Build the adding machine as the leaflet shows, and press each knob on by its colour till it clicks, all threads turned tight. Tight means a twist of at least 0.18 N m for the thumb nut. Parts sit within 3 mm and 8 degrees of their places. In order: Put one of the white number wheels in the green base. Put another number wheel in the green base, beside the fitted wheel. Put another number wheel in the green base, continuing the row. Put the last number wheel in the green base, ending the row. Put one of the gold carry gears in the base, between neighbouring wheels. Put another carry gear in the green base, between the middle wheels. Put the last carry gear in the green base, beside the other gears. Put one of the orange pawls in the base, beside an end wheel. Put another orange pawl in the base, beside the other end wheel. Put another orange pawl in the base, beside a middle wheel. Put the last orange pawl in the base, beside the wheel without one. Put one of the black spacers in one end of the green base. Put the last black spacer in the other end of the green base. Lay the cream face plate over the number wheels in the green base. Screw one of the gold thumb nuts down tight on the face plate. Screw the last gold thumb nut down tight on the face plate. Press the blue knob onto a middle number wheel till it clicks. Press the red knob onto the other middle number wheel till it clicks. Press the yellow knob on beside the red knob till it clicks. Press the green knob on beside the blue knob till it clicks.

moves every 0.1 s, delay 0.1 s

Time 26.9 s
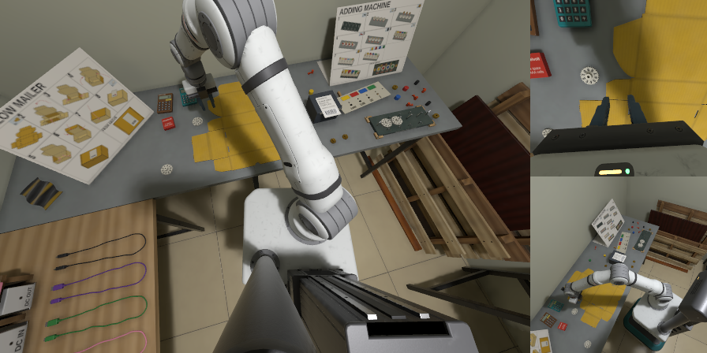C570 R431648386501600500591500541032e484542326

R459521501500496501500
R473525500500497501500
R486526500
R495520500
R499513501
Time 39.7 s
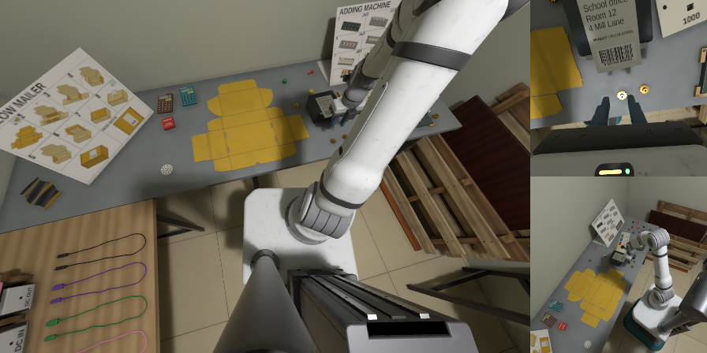C570 R567651364501600501598499518032e549517311

R448500488499495501500
R448500488499495501500
R447500487500495501500
R447499487500495501500
R448499488500495500500
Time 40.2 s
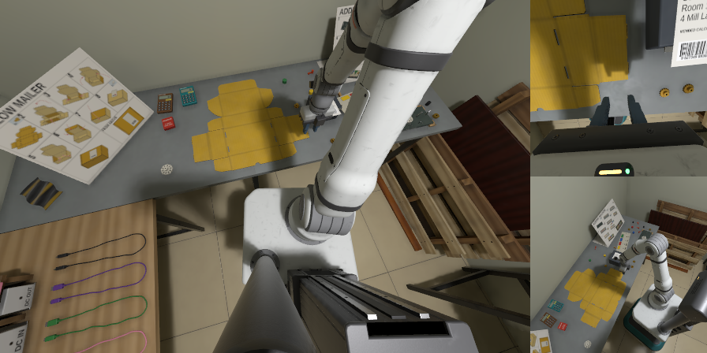C570 R541651358500600500596500527032e538514308

R448500489500495500500
R447500488500495501500
R447500488500495501500
R447500489500495501500
R447500489500495501500
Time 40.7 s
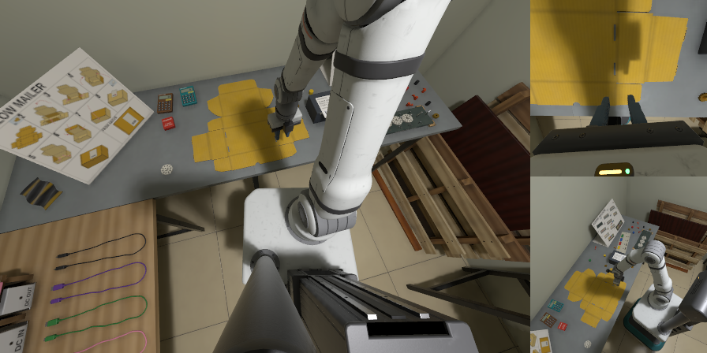C570 R509651350501600500593499537032e523513303

R447499489500495501500
R446499489500495501500
R446500489499495501500
R447500489499495501500
R447500489500495501500
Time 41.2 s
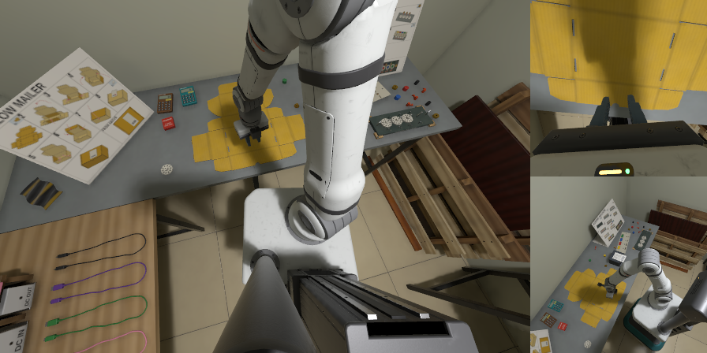C570 R480651343500600500589499545032e510515301

R446500489500495501500
R445500489499495500500
R446500489499495500500
R446499489500495501500
R446499489500495501500
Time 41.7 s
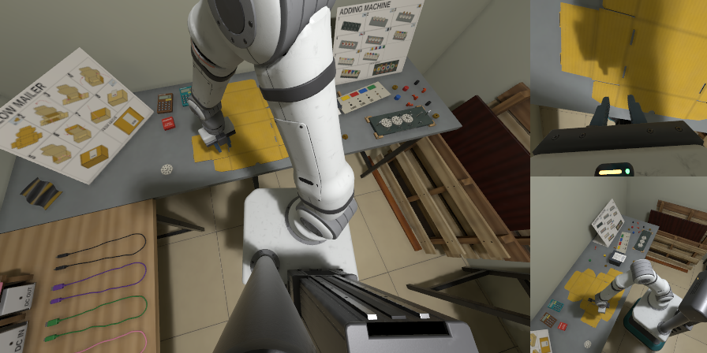C570 R454651337501600500585499553032e499518300

R446500489500495501500
R446500489500495501500
R446500489500495501500
R446500488499495500500
R446501488499495500500
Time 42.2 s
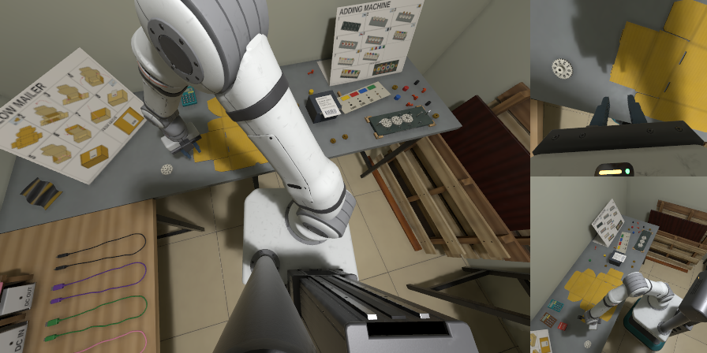C570 R425651331500600500580499561032e484525298

R447502489500495501500
R450507489500495501500
R455512490500496501500
R467518493500497501500
R480521495
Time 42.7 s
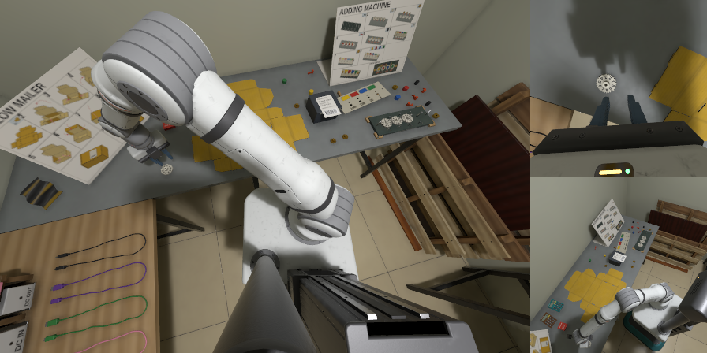C570 R398655324500600500574500567032e468537296

R491518498500499501500
R497512500
R500506500
R500502500500500500500
hold
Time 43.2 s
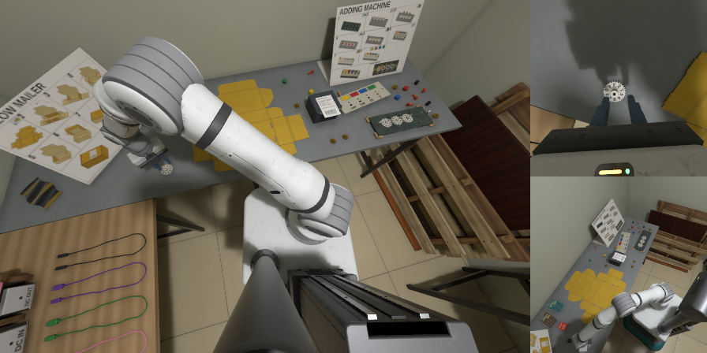C570 R394662323500600500573500568032e461544297

hold
hold
R498503499500500500493
R495507498
R494511498
R496512499
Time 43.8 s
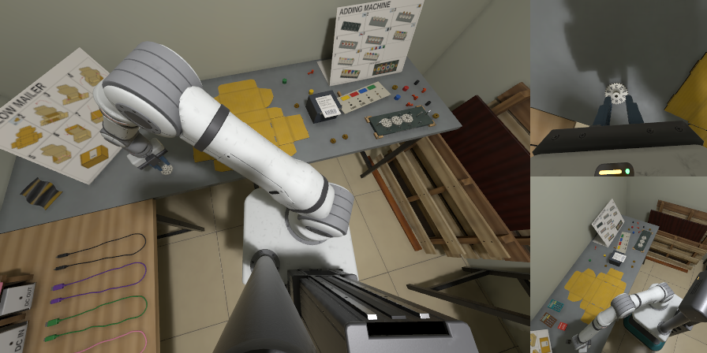C570 R393664323500600500573500568025e460545297

R498511499
R499508500
R500507500
R500507500
hold
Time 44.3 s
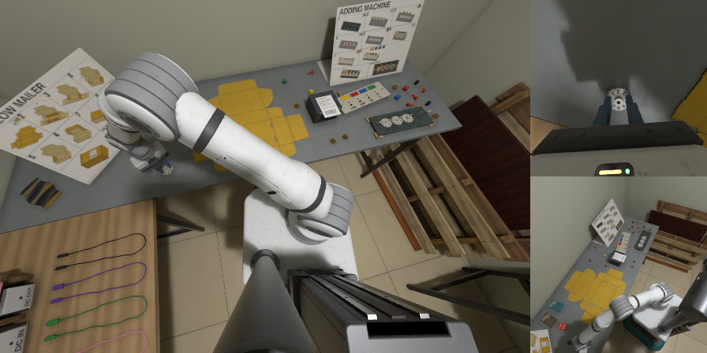C570 R392669323500600500573500568025e458549297

hold
R500500500500499500475
hold
R500500500500500500500
hold
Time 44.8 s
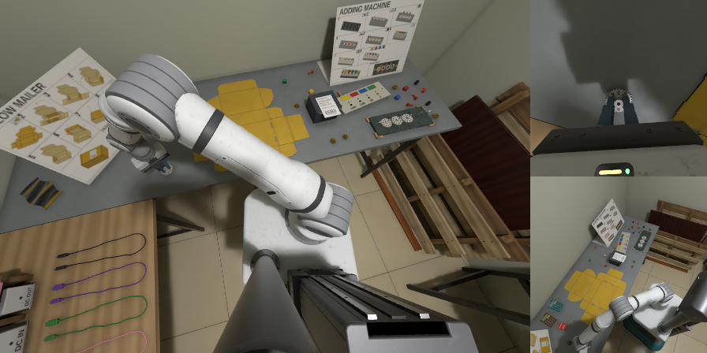C570 R392670323500600500573500569015e457549298

hold
hold
R501493500
R501484500
R504472501
R510464502500501500500
